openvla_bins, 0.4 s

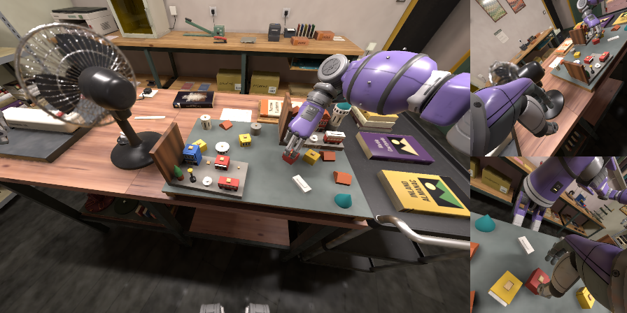R 193 -27 501, -6 62 78, -65 57 -50, 50, tips 15 15 124, 24 80 125, 6 80 125, -10 40 66. L -431 -21 263, 0 66 75, -49 66 -58, 29, tips 15 -24 124, 24 -68 125, 6 -70 125, -10 -40 66. Base. Head 0 49. Camera 466, 0 -66 -75

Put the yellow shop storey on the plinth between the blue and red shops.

173 130 134 120 146 135 131 128 128 128 128 128 128 128 128 128 128 128 128 128 128 128 128 128 128 78 128 128 128 128 128 128 128 128 128 128 128 128 128 128 128 128 128
